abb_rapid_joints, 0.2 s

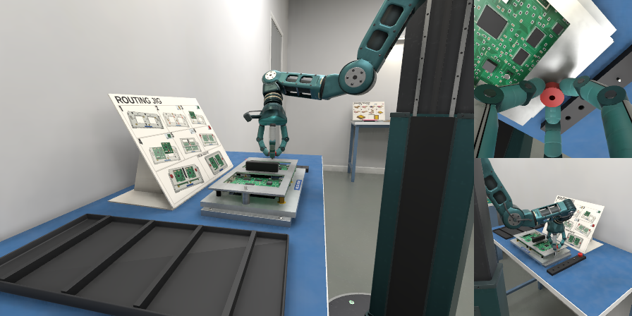R joints 69 18 81 39 -113 76, 273 -326 79, 0 0 -100, -69 -73 0, 20, tips 0 -19 152, 15 9 152, -16 9 152. Torso joints 833. Base. Camera 839 264 232, -57 -80 -21, -81 58 -2
MoveAbsJ [69.1,18.1,80.9,39.2,-113.2,75.6], vmax, fine, tool0;
g_MoveTo 20.0;
Set_thumb [0.0,-18.7,151.7];
Set_index [14.9,8.6,152.1];
Set_middle [-16.3,9.4,151.7];
Set_torso [833.0];
Set_base [0.0,0.0,0.0];

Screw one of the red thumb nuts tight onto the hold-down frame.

MoveAbsJ [69.2,17.8,81.0,39.4,-112.1,76.6], vmax, fine, tool0;
g_MoveTo 4.5;
Set_thumb [0.0,-6.5,146.6];
Set_index [-1.2,-1.4,143.0];
Set_middle [-1.1,0.3,143.5];
